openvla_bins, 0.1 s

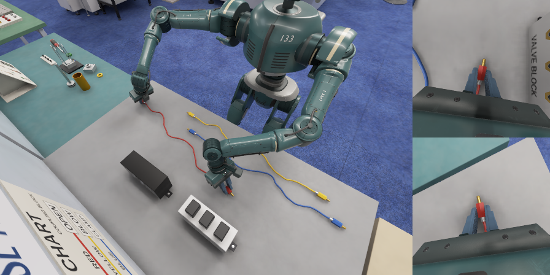R -349 -203 1021, -25 25 94, 75 -56 35, 17. L 82 201 731, 30 77 56, -76 55 -35, 17. Base. Camera 735, -3 -56 -83

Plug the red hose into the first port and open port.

127 129 120 128 125 123 0 127 125 122 128 131 132 0 128 128 128
